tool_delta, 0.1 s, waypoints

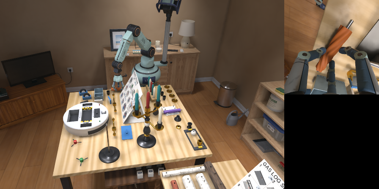R -213 1039 1755, 1 100 1, 8 1 -100, 40, tips 0 -26 148, 25 16 147, -25 16 147. Base. Camera 1080, 1 53 85, 100 -2 0

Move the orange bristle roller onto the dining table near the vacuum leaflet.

R497502513500499500485t500514494i495491497m504491498 B500500500
